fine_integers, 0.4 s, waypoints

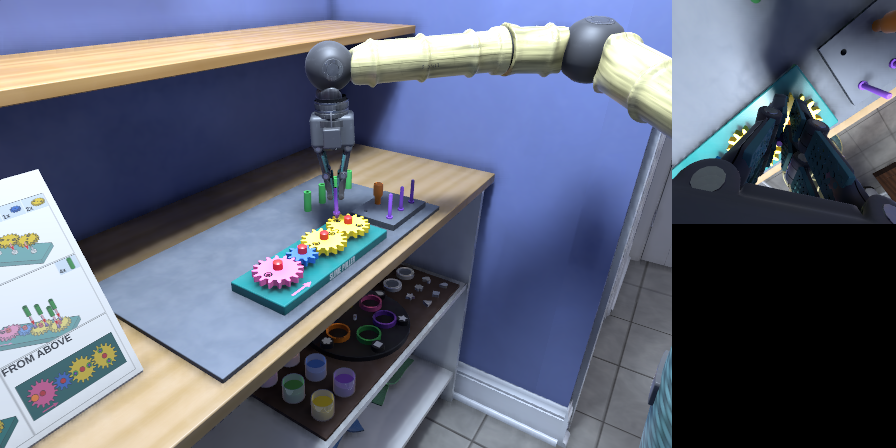R 790 -222 115, -5 -2 -100, -79 -62 5, 7. Base. Camera 215 474 491, 57 -69 -45, -77 -64 0
78998,-22154,11520,27884,-13590,-643,668,0,0,0

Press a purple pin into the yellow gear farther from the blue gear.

78964,-22133,11280,27909,-13568,-634,19,0,0,-2
